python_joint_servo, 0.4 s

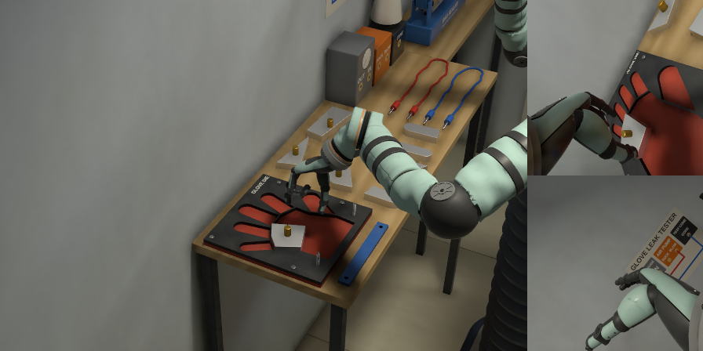R joints 44 15 -14 138 26 -91 148, 480 -73 482, 58 79 17, 81 -59 -5, 81, tips 13 -10 103, 18 89 104, 3 89 105. L joints 36 62 -42 107 53 -90 73, 507 355 85, -3 34 -94, -100 -5 1, 38, tips 13 -5 105, 13 -74 105, 6 -37 63. Torso joints 281. Base. Camera -44 1471 1096, 40 -69 -60, -87 -49 -2
right.servo_j([0.768, 0.256, -0.238, 2.411, 0.454, -1.588, 2.592])
right.gripper.move(0.081)
right.move_thumb(0.013, -0.010, 0.103)
right.move_index(0.018, 0.089, 0.104)
right.move_middle(0.003, 0.089, 0.105)
left.servo_j([0.631, 1.087, -0.740, 1.865, 0.926, -1.575, 1.280])
left.gripper.move(0.038)
left.move_thumb(0.013, -0.005, 0.105)
left.move_index(0.013, -0.074, 0.105)
left.move_middle(0.006, -0.037, 0.063)
torso.move(0.281)
base.move(0.000, 0.000, 0.000)

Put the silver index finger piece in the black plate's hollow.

right.servo_j([0.767, 0.257, -0.239, 2.407, 0.453, -1.585, 2.591])
left.servo_j([0.580, 1.240, -0.762, 1.964, 1.163, -0.988, 0.581])
left.gripper.move(0.029)
left.move_thumb(0.013, -0.009, 0.105)
left.move_index(0.013, -0.068, 0.105)
left.move_middle(0.006, -0.037, 0.062)
